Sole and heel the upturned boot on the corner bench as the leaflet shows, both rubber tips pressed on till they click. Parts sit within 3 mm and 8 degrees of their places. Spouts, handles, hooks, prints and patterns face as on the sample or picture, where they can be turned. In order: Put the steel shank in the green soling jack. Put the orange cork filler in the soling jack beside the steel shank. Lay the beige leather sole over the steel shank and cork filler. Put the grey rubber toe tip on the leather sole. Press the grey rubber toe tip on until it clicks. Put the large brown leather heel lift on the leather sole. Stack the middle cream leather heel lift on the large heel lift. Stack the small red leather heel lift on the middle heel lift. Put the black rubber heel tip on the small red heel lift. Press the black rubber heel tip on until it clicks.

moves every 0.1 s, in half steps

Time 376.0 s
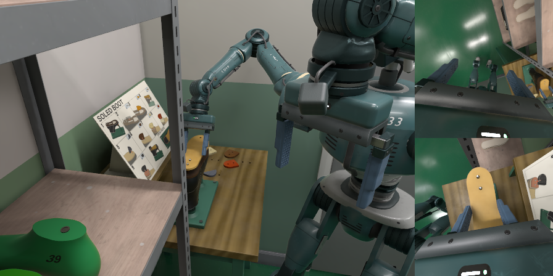C527 R489630472488587452403500524057e547553545 L537561336500600500435500576110e605531357

R500508500
R500510500
R500510500
R500510500
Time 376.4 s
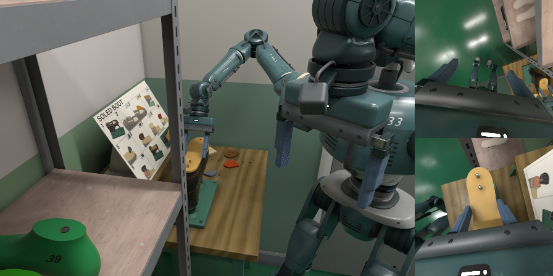C527 R489632472488587452403500524057e546553545 L537561336500600500435500576110e605531357

R500510500
R500512500
R500510500
R500510500
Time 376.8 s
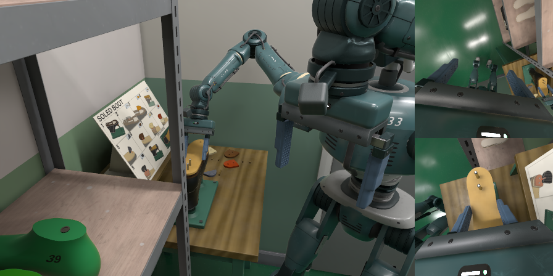C527 R489634472488587452403500524057e545554545 L537561336500600500435500576110e605531357

R500510500
R500510500
hold
R500502500
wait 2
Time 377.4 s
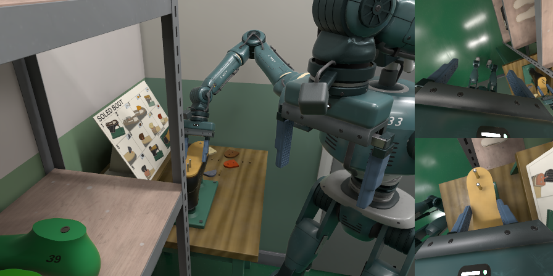C527 R489635472488587452403500524057e544554544 L537561336500600500435500576110e605531357

R500502500499500502510
R500502500499500502509
hold
hold
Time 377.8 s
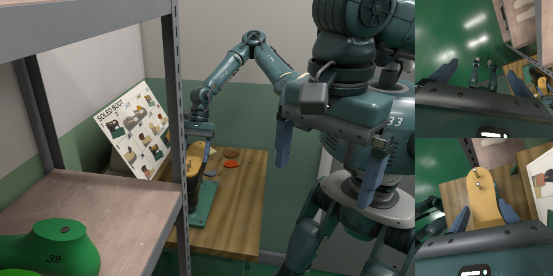C527 R489636472488587452403500524066e544554545 L537561336500600500435500576110e605531357

R500490500
R502476501500498500500
R505466512500490500482
R516460531500474500500
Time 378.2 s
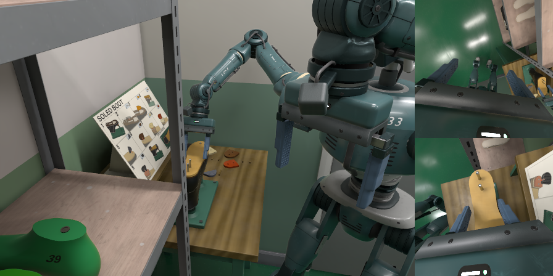C527 R489632473489587452402500521057e546554545 L537561336500600500435500576110e605531357

R533464558506454499500
R549476585511434499500e542516522
R560492604520422501500e543508517
R564506615528420507500e545496508
